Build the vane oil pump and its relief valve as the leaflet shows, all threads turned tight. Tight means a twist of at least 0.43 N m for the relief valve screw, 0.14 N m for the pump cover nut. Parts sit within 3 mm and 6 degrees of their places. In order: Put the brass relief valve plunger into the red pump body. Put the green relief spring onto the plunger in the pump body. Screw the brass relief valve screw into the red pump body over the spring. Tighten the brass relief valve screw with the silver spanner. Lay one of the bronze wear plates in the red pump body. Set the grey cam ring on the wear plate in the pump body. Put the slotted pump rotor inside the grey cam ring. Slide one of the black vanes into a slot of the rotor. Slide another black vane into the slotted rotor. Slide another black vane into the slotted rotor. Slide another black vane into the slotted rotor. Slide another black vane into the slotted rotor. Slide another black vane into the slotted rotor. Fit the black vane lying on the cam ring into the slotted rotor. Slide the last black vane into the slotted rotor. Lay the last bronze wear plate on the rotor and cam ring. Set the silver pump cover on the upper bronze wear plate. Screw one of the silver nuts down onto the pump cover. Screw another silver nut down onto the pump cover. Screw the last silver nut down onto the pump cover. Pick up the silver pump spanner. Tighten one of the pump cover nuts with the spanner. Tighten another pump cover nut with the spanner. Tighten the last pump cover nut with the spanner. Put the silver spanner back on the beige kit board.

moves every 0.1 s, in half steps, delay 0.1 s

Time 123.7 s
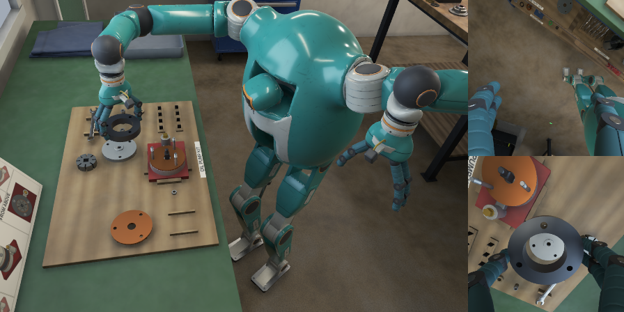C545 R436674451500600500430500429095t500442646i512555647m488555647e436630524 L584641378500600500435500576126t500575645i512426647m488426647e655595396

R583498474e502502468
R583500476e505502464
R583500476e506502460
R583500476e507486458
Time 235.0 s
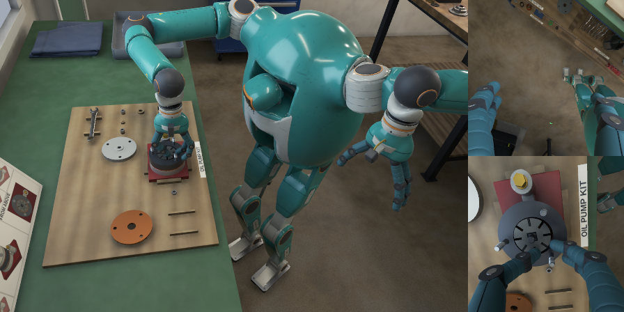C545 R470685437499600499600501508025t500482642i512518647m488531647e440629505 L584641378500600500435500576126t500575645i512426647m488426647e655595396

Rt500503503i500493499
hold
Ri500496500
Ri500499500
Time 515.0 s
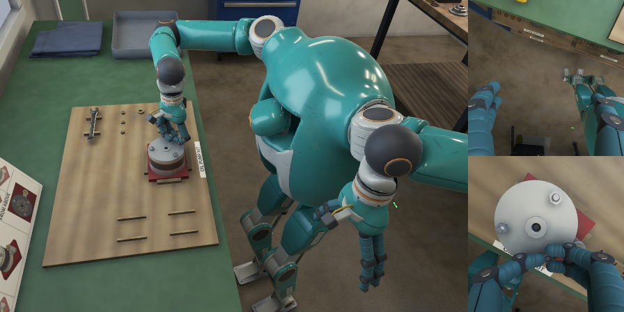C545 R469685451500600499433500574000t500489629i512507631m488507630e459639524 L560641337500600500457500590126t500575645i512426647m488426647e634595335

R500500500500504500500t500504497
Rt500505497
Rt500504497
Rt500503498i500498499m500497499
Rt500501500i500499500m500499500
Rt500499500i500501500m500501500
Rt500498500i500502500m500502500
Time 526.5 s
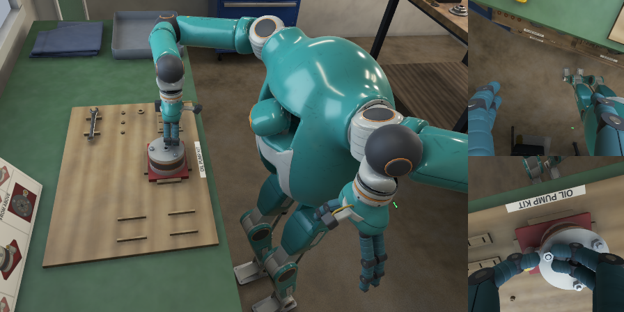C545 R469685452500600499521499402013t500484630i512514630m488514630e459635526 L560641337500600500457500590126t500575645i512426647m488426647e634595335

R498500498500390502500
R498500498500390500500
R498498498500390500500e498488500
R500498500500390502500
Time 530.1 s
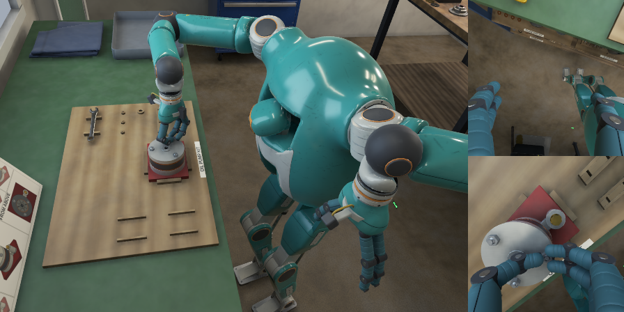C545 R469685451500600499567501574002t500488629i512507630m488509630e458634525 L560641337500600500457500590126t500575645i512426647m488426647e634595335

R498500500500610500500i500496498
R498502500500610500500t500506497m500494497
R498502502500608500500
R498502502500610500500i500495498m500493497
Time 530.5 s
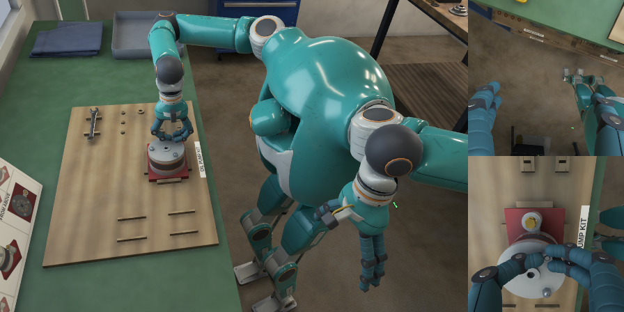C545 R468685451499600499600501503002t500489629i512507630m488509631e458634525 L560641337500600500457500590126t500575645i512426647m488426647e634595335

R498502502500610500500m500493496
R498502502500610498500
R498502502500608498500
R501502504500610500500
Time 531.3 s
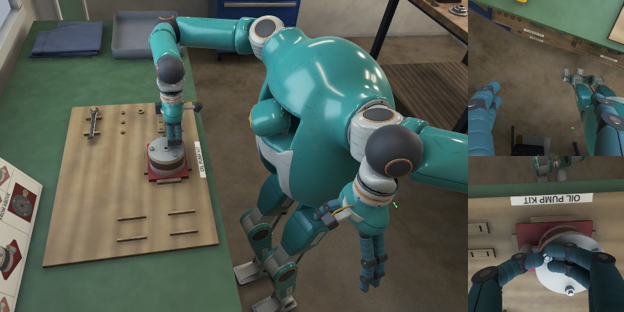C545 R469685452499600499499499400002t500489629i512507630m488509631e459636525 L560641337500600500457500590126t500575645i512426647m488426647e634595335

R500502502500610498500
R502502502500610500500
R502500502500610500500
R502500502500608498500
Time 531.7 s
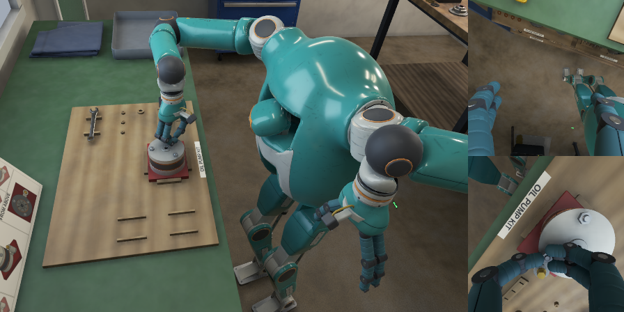C545 R469685452499600499427499432002t500489629i512507631m488509631e459637525 L560641337500600500457500590126t500575645i512426647m488426647e634595335

R502502500500610498500
R502500500500610500500
R502500500500608500500
R500500500500608498500
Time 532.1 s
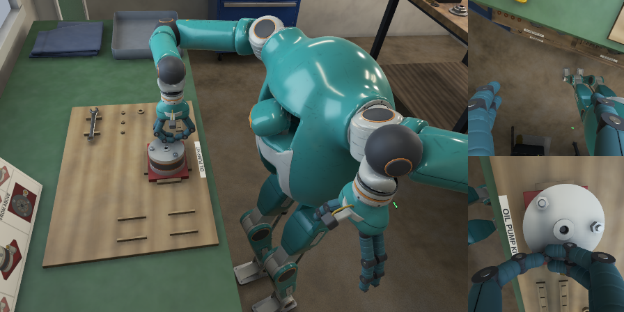C545 R469685451499600499400499505002t500489629i512507631m488509631e459639524 L560641337500600500457500590126t500575645i512426647m488426647e634595335

R500500500500608498500m500492495
R500500500500610500500
R500500500500586500500
R502500500500544500500
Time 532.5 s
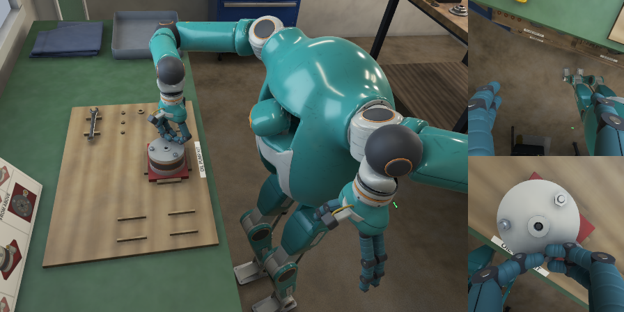C545 R469685451499600499430500571002t500489629i512507631m488509631e459640524 L560641337500600500457500590126t500575645i512426647m488426647e634595335

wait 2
Rt500504498i500496498m500494496
Rt500501499i500499499m500498499
Rt500499500i500501500m500501500
Rt500498500i500502500m500502500
Rt500497500i500504500m500504500
Rt500496500i500505500m500505500
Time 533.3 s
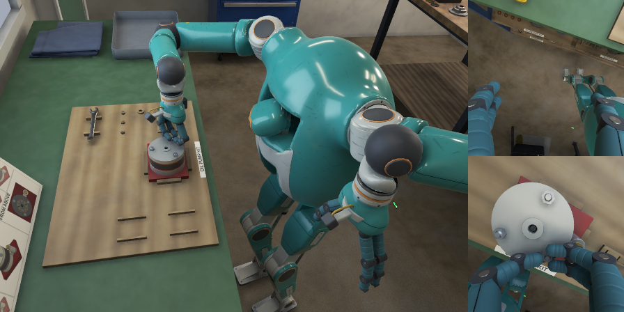C545 R469685451499600500434500575005t500487629i512509631m488510631e459640524 L560641337500600500457500590126t500575645i512426647m488426647e634595335

R500500500
Rt500499500i500504500
Ri500502500
Ri500502500
R500500500500492500500
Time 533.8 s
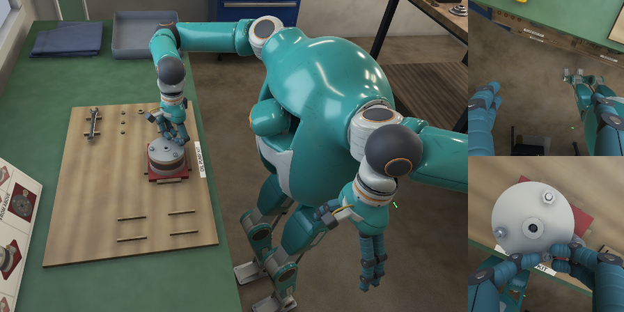C545 R469685451499600500433500575012t500484629i512513631m488514631e459640524 L560641337500600500457500590126t500575645i512426647m488426647e634595335

R500498502498456500500
R500498502498416500500
R498498502500394500500
R498500502500390500500
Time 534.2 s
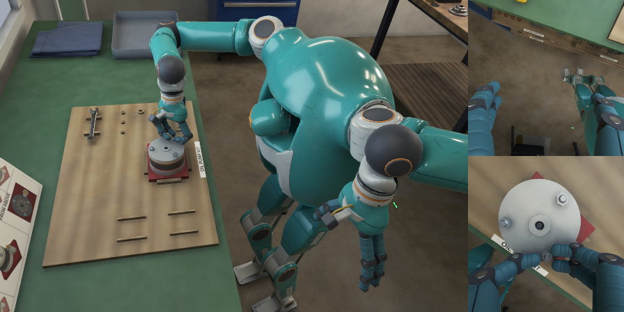C545 R469685451499600499409500542013t500484629i512514631m488514631e459639525 L560641337500600500457500590126t500575645i512426647m488426647e634595335

R500500502500390500500e501486504
R500500502500390502500
R498500502500390502500
R498502502500390502500
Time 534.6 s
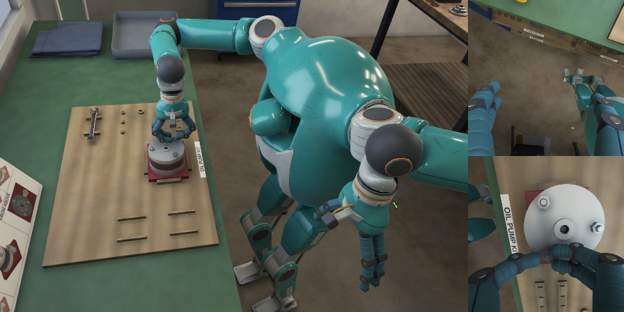C545 R469685452499600499407499463013t500484629i512514631m488514631e459637525 L560641337500600500457500590126t500575645i512426647m488426647e634595335

R498500500500390500500
R500498500500390500500
R498500500500390502500
R498500500500390502500
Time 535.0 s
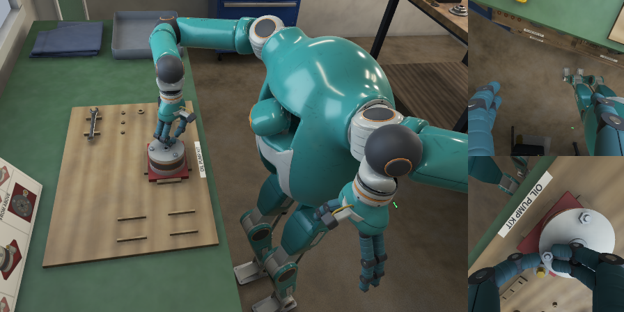C545 R469685452500600499462499407013t500484629i512514631m488514631e459636526 L560641337500600500457500590126t500575645i512426647m488426647e634595335

R498500500500392502500
R498500500500392500500
R500500500500390500500
R500500498500390502500
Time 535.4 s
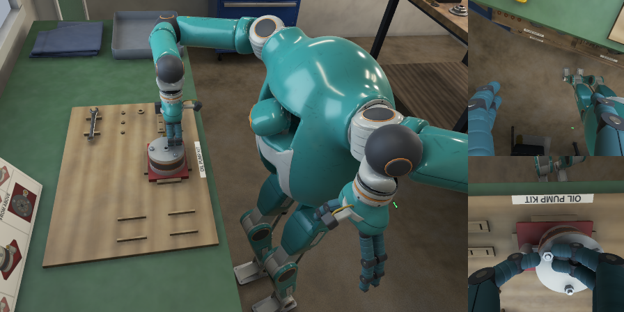C545 R469685452500600499540499408013t500484629i512514631m488514631e459635526 L560641337500600500457500590126t500575645i512426647m488426647e634595335

R500500498500390502500
R500500498500392502500
R498500500500390500500
R500500500500390500500
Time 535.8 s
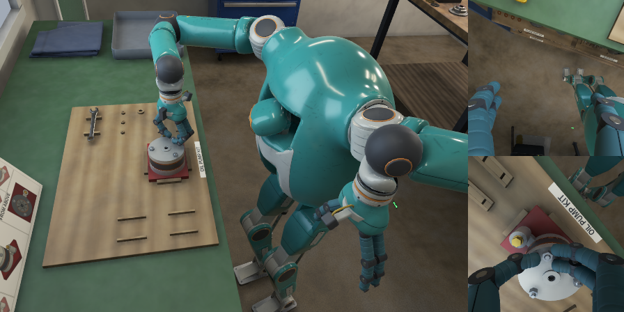C545 R468685451499600499594500466013t500484629i512514631m488514631e459635526 L560641337500600500457500590126t500575645i512426647m488426647e634595335

R500500498500390502500e498488498
R502500498500392502500
R500500498500392502500
R502500498500392500500
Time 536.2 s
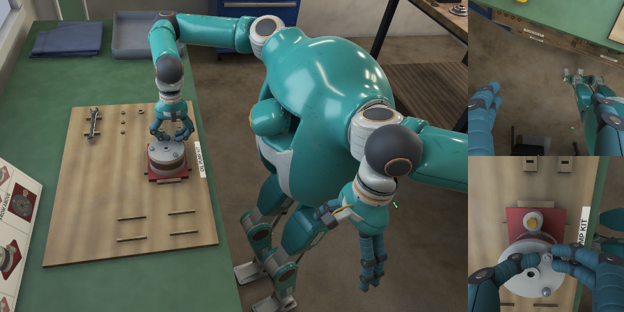C545 R468685451500600499590501544013t500484629i512514631m488514631e459633525 L560641337500600500457500590126t500575645i512426647m488426647e634595335

R502502498500390500500
R502502500500398502500
R500502500500434502500
hold
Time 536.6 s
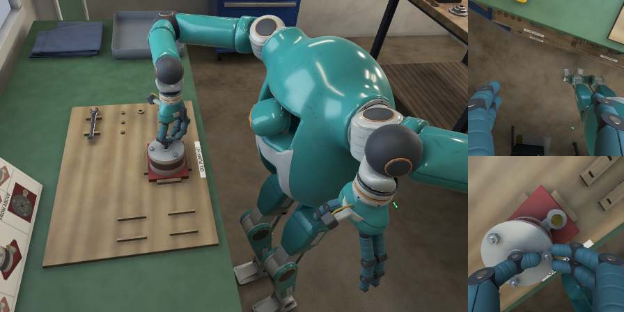C545 R469685451499600499536501593013t500484629i512514631m488514631e458633525 L560641337500600500457500590126t500575645i512426647m488426647e634595335

hold
hold
Rt500505500i500495500m500494500
hold
Rt500505500i500495500
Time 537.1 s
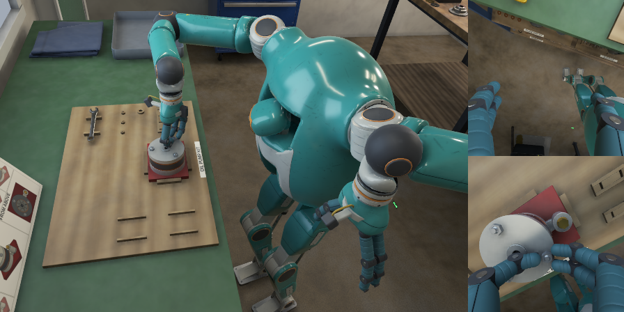C545 R469685451499600499532501595009t500486630i512513631m488512631e458633525 L560641337500600500457500590126t500575645i512426647m488426647e634595335

Rt500499500i500495500m500494500
Ri500495500m500499500
Ri500495500m500500499
Rt500503498i500499499m500498498
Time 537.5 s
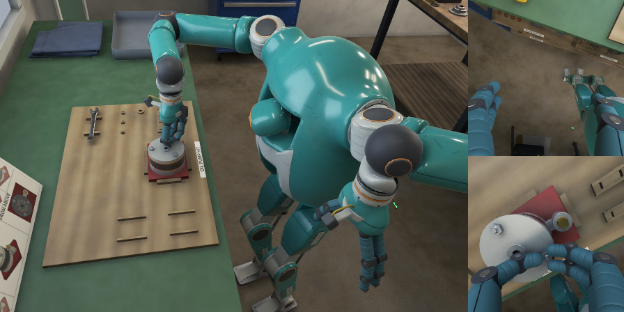C545 R469685451499600499532501595004t500487630i512507631m488509632e458633525 L560641337500600500457500590126t500575645i512426647m488426647e634595335

Rt500506497i500499498m500496497
hold
Rm500495498
R500500500500524500500i500498499
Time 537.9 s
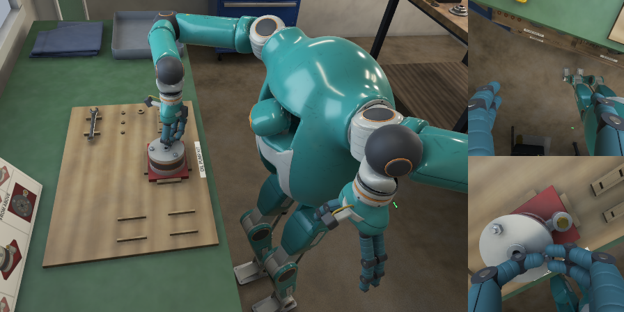C545 R469685451499600499532501595002t500489629i512507630m488509631e458633525 L560641337500600500457500590126t500575645i512426647m488426647e634595335

R498500500500566500500
R498500500500596500500
R496500501500608500500
R496500501500610498500t500505498i500497498m500494497
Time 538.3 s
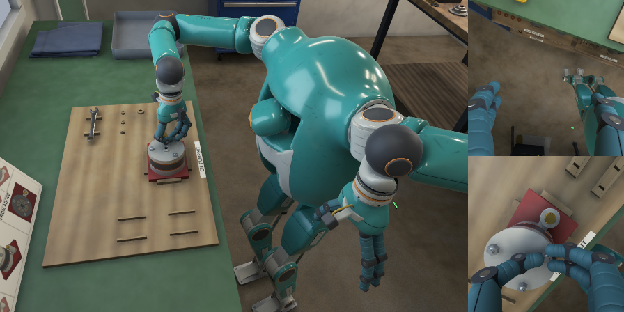C545 R468685451499600499581501559002t500489629i512508631m488509631e458634525 L560641337500600500457500590126t500575645i512426647m488426647e634595335

R498500502500608498500i500496497m500493496
R498500502500610500500t500505498i500495497m500492496
R498500502500612500500
R498500502500610500500e501498504
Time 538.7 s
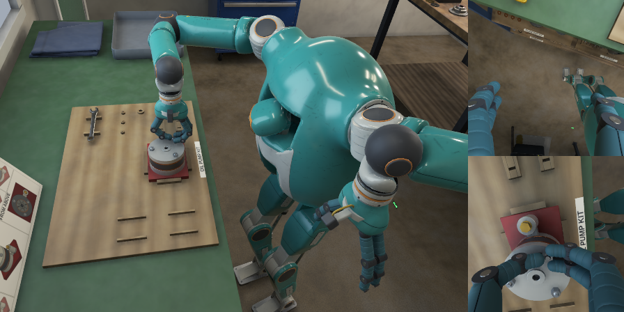C545 R468685451500600499599500483002t500489629i512508631m488509632e459635525 L560641337500600500457500590126t500575645i512426647m488426647e634595335

R498500502500610500500m500492495
R500500502500610500500
R500502502500608500500
R500500502500610498500
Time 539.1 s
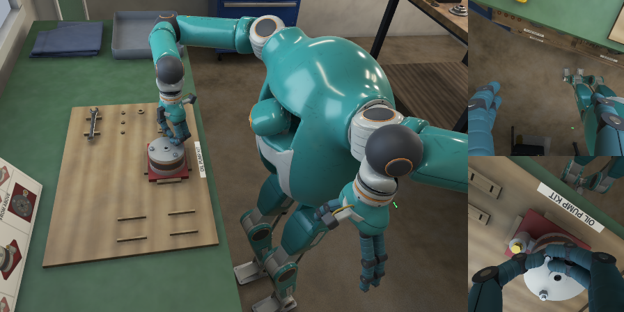C545 R469685452499600499556500417002t500489629i512508631m488509632e459635525 L560641337500600500457500590126t500575645i512426647m488426647e634595335

R500500502500610498500
R500500502500610500500
R500500502500610500500
R500500500500610500500
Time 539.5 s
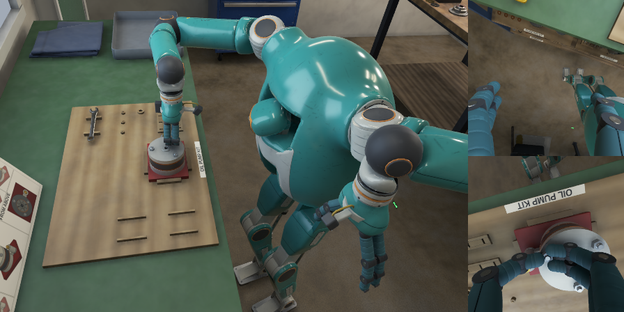C545 R469685452499600499479499402002t500489629i512508631m488509632e459637525 L560641337500600500457500590126t500575645i512426647m488426647e634595335

R500500500500610500500
R500500500500610500500
R500500500500610498500
R500500500500610498500
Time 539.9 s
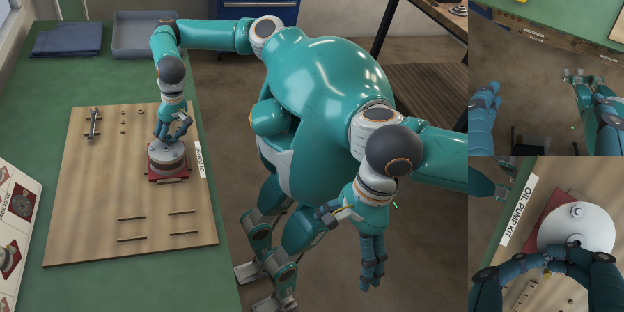C545 R469685452500600499415499447002t500489629i512508631m488509632e459638525 L560641337500600500457500590126t500575645i512426647m488426647e634595335

R500500500500610500500
R500500500500610500500e500500498
R500500498500608500500
R500500498500610500500
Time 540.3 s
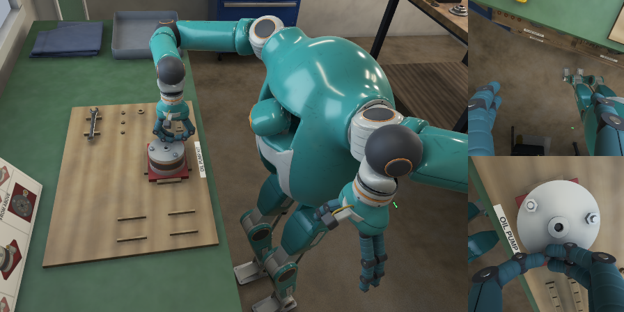C545 R469685451499600500403500524002t500489629i512508631m488509632e459639524 L560641337500600500457500590126t500575645i512426647m488426647e634595335

R500500498498610500500
R500500498498586500500
R500500500500544500500
Rt500504499
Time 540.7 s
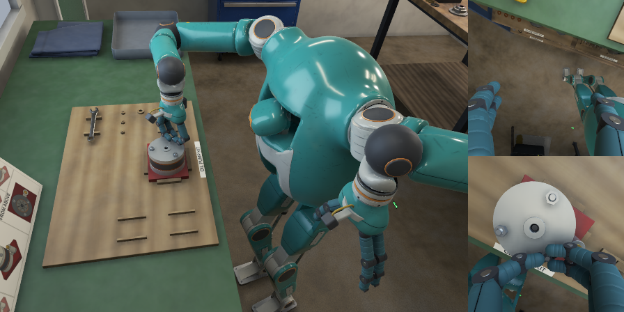C545 R469685451499600499433500575002t500489629i512508631m488509632e459641524 L560641337500600500457500590126t500575645i512426647m488426647e634595335

Rt500503499i500496497
hold
Rt500501500i500498499m500496498
Rt500500499i500500501m500501500
Rt500499500i500502500m500502500
Rt500497500i500503500m500503500
Rt500496500i500505500m500504500
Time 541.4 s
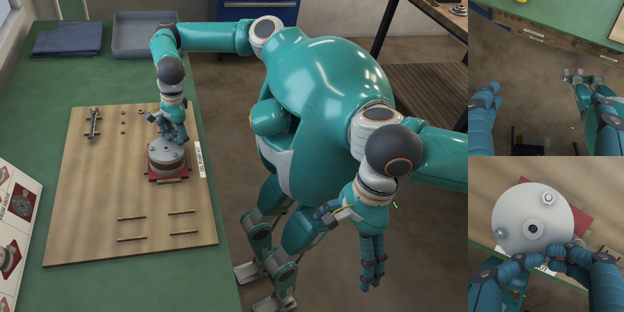C545 R469685451499600499434500575004t500488629i512509631m488510632e459640524 L560641337500600500457500590126t500575645i512426647m488426647e634595335

Rt500495500i500505500m500504500
Rt500498500
Ri500503500m500503500
Rm500502499
Rm500501499
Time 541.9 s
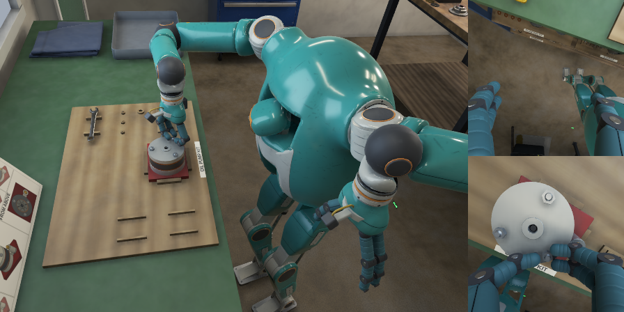C545 R469685451499600499434500575013t500484629i512514631m488515632e459640524 L560641337500600500457500590126t500575645i512426647m488426647e634595335

R500498500500476500500m500500499
R500498502500432500500
R500498502500402500500
R500498502500392500500
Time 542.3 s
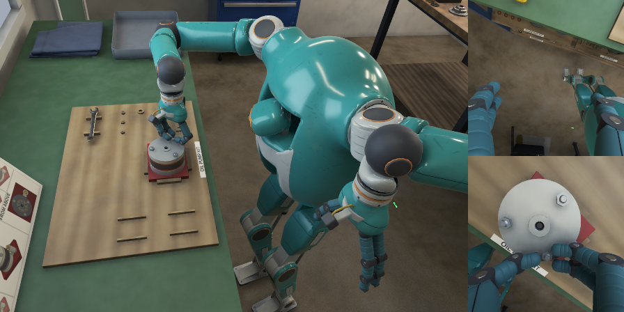C545 R469685451499600499409500541013t500484629i512515631m488515631e459640524 L560641337500600500457500590126t500575645i512426647m488426647e634595335

R500500502500390500500
R500500502500390500500
R498500502500390500500
R498500502500392500500
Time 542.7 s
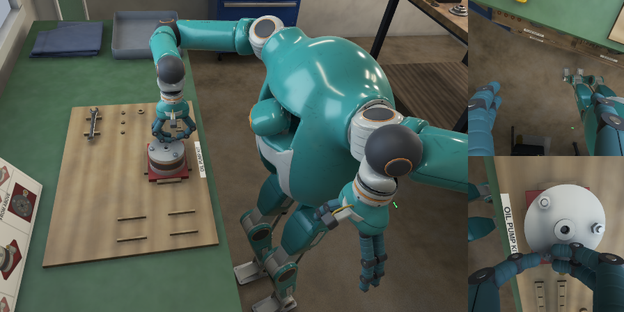C545 R469685452500600499407499463013t500484629i512515631m488515631e459638525 L560641337500600500457500590126t500575645i512426647m488426647e634595335

R498500502500390500500
R498500500500390502500
R498500500500392502500
R500500500500390500500
